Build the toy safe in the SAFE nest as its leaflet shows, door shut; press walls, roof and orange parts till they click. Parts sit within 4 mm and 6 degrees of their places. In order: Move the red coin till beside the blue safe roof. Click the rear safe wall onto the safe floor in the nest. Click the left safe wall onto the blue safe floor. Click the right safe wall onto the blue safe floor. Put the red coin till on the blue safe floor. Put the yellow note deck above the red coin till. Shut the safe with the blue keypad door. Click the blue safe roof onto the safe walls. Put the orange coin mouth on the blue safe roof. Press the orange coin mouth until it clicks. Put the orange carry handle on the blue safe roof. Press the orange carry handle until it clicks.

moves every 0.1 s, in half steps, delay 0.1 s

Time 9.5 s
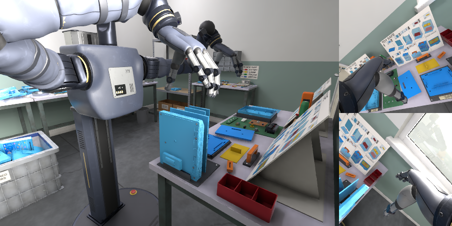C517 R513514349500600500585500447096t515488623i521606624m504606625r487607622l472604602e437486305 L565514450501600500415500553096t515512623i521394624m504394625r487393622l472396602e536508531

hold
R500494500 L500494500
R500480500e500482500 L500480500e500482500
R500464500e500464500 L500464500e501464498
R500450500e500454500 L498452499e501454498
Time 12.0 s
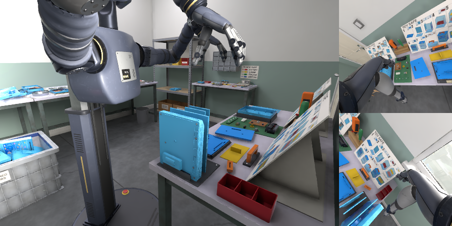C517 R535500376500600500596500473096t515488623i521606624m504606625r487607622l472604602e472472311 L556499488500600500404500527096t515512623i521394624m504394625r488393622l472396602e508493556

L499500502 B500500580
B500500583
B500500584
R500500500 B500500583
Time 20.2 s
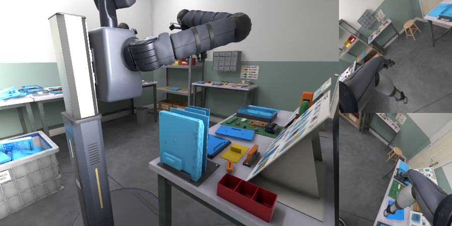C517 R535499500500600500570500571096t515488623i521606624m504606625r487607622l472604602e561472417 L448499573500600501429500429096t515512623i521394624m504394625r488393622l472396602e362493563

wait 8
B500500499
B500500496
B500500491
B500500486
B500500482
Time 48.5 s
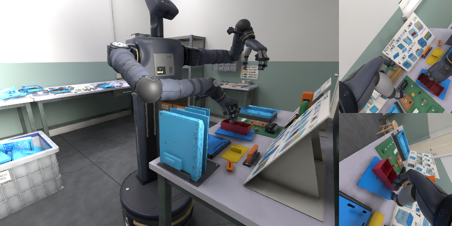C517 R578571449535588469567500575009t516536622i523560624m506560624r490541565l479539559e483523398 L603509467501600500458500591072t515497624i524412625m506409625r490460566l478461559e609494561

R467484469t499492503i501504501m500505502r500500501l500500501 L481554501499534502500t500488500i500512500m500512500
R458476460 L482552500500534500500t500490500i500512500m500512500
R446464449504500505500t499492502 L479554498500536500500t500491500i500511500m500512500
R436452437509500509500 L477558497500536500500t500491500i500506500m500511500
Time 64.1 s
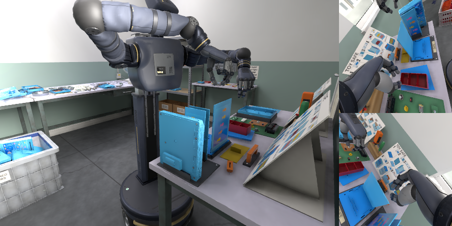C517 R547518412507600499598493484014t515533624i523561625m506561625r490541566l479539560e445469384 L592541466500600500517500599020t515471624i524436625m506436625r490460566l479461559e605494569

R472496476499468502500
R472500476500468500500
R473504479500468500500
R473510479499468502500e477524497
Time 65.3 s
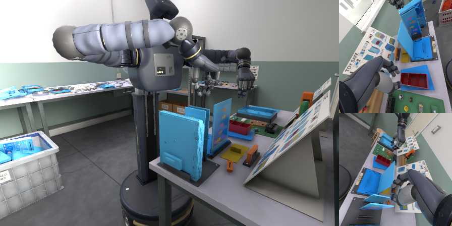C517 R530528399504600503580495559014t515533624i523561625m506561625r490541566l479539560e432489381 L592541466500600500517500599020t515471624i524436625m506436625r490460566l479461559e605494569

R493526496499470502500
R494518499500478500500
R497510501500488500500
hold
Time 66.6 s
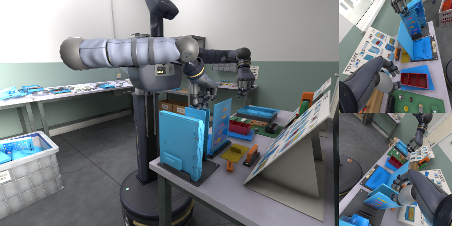C517 R529541399503600503566496575014t515533624i523561625m506561625r490541566l479539560e435495381 L592541466500600500517500599020t515471624i524436625m506436625r490460566l479461559e605494569

hold
hold
R500500500
hold
Rt500502500i500496500m500496500
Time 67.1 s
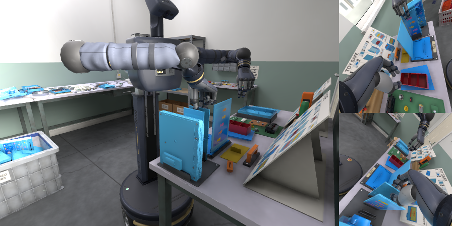C517 R529543399503600503566495575014t515533624i523561625m506561625r490541566l479539560e435496381 L592541466500600500517500599020t515471624i524436625m506436625r490460566l479461559e605494569

Rt500503500m500495500
Rt500503501i500495500m500495500
Rt500503501i500495500m500495500
Rt500504500i500495500m500495500
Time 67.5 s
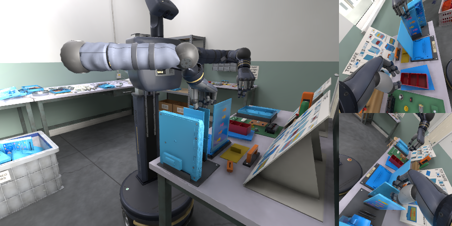C517 R529544399503600503566495575006t515535624i523556625m506556625r490541566l479539560e435496381 L592541466500600500517500599020t515471624i524436625m506436625r490460566l479461559e605494569

Rt500505500i500495500m500495500
Rt501508497i499496498m499497498r500500499
Rt503526488i497489494m499489493r500500497l500500498
Rt506541476i495481490m498482488
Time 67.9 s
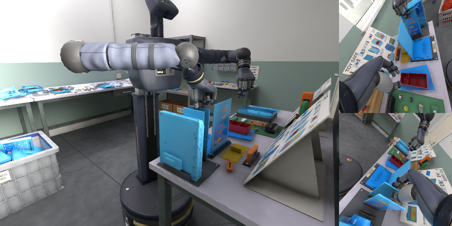C517 R529543399503600503566495575000t515538624i523553625m506553625r490541566l479539560e435496381 L592541466500600500517500599020t515471624i524436625m506436625r490460566l479461559e605494569

Rt507543472i495478488m498479486r500500497l501500497
R500498500t507542473r500500497
R500488500r500500497l501501497
R500474500r500500497
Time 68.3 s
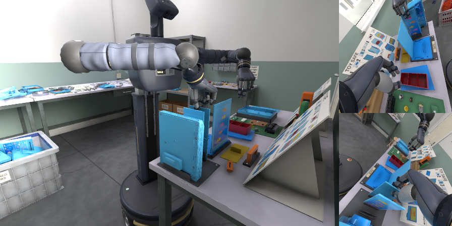C517 R529543399503600503566495575000t515540623i523553625m506553625r490540561l479539556e435496381 L592541466500600500517500599020t515471624i524436625m506436625r490460566l479461559e605494569

R499456502r500500497l500500498
R499444502l500500498
R499442502t507541474i495477488r500501497l500500498
R501452507e504474500
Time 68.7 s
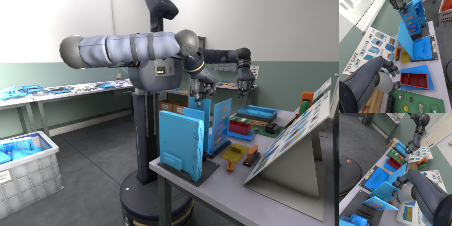C517 R529534399503600503566495575000t515540623i523553625m506553625r490540558l479540553e435493381 L592541466500600500517500599020t515471624i524436625m506436625r490460566l479461559e605494569

R504472531e504480500
R506492557r499501499l500501499e504488500
R512504584e518490500
R523504598
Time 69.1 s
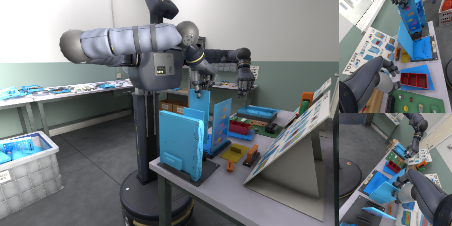C517 R530529407503600503566496575000t515540623i523552625m506553625r490542556l479541552e436489381 L592541466500600500517500599020t515471624i524436625m506436625r490460566l479461559e605494569

R536508603
R548510598
R563518586e585490507
R577522573e595494512
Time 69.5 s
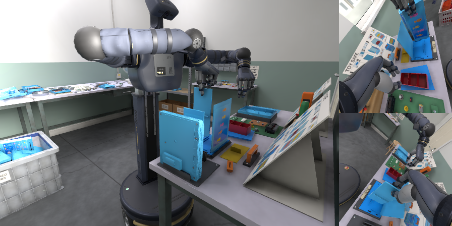C517 R538531429503600503566496575000t515540623i523552625m506553625r490542556l478541551e446487381 L592541466500600500517500599020t515471624i524436625m506436625r490460566l479461559e605495569

R588524560e599500519
R588528551e600510526
R574524539e582512525
R554520526e555506520
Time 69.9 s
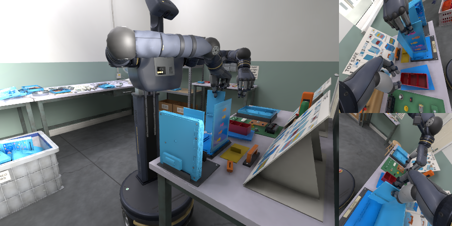C517 R556537441502600503566496575000t515540623i523552625m506553625r490542556l478541551e467487385 L592541466500600500517500599020t515471624i524436625m506436625r490460566l479461559e605494569

R527512512e530506511
R507504504e507504504 Le499502502
hold
hold
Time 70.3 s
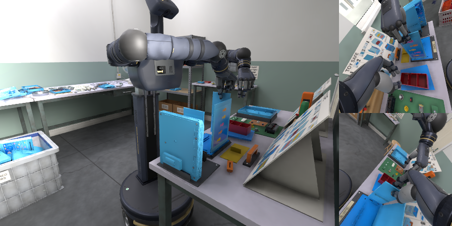C517 R561539444503600503566496575000t515540623i523552625m506553625r490542556l478541551e475488388 L592541466500600500517500599020t515471624i524436625m506436625r490460566l479461559e605493569

hold
hold
Rt506541474i495477487r500501499l502497503
hold
hold
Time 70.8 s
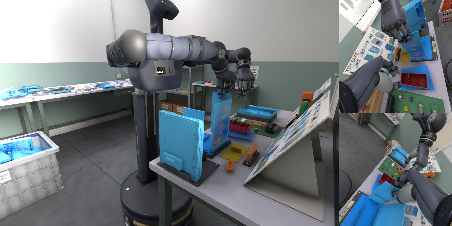C517 R561539444503600503566495575000t514540623i523552625m506553625r490542556l479538553e475488387 L592541466500600500517500599020t515471624i524436625m506436625r490460566l479461559e605494569

Rt507541474
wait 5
R502504492502500501500
R503508481504500500500
R504510480505500498500
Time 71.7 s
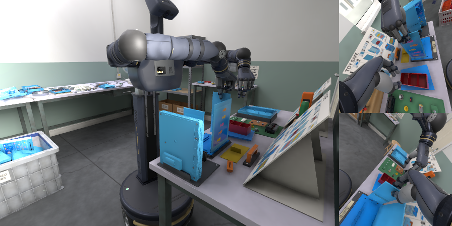C517 R561539443503600504566495575000t514540623i523552625m506553625r490543556l480538554e475489387 L592541466500600500517500599020t515471624i524436625m506436625r490460566l479461559e605494569

R502508483
R500506491502500501500
hold
hold
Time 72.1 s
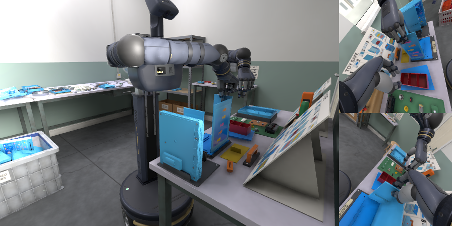C517 R562541440503600507566493574000t514540623i523552625m506553625r490543556l480538554e473492387 L592541466500600500517500599020t515471624i524436625m506436625r490460566l479461559e605494569

hold
hold
R499500502
R501502503500502500500
R499506502
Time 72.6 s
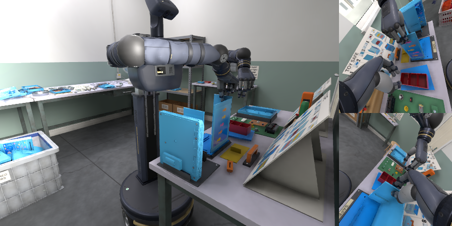C517 R562541440503600507566493574000t514540623i523552625m506553625r490543556l480538554e473492387 L592541466500600500517500599020t515471624i524436625m506436625r490460566l479461559e605494569

R500506500
R498504499
R500502500
hold
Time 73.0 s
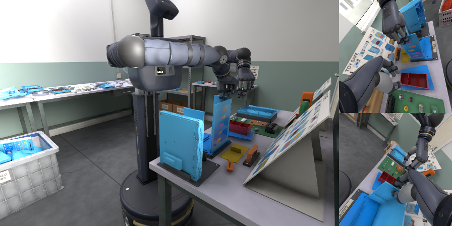C517 R562542440503600507567493574000t514540623i523552625m506553625r490543556l480538554e473493387 L592541466500600500517500599020t515471624i524436625m506436625r490460566l479461559e605494569

hold
hold
R498506499
R500512500
R500516500
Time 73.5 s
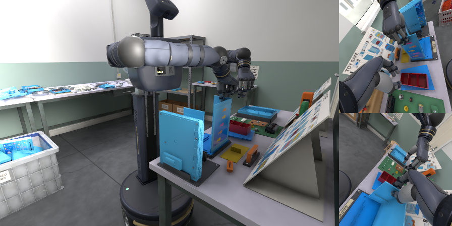C517 R562543440503600507567493574000t514540623i523552625m506553624r490543556l480538554e473493387 L592541466500600500517500599020t515471624i524436625m506436625r490460566l479461559e605494569

R500520500
R498526499
R498530499
R498530499
